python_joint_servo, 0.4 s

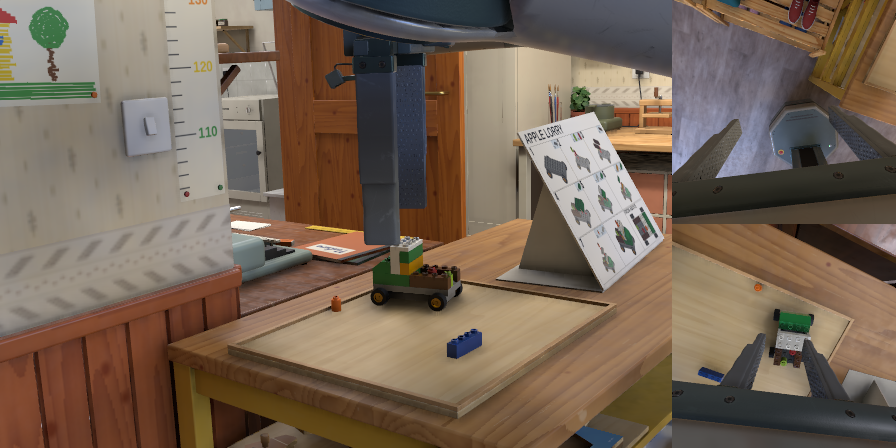R joints 113 59 -116 71 -77 87 22, 642 -573 978, 0 0 -100, -22 -98 0, 54. L joints 105 28 -79 110 -72 102 -95, 514 87 1091, 0 0 -100, 0 -100 0, 128. Torso joints 652. Base. Camera 404 717 1212, 24 -95 -20, -97 -24 -5
right.servo_j([1.964, 1.037, -2.029, 1.245, -1.347, 1.521, 0.375])
right.gripper.move(0.054)
left.servo_j([1.826, 0.489, -1.385, 1.913, -1.252, 1.776, -1.663])
left.gripper.move(0.128)
torso.move(0.652)
base.move(0.000, 0.000, 0.000)

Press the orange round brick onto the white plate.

right.servo_j([1.830, 0.827, -2.031, 1.011, -1.281, 1.442, 0.343])
right.gripper.move(0.034)
left.servo_j([1.825, 0.488, -1.386, 1.916, -1.254, 1.774, -1.659])
torso.move(0.653)
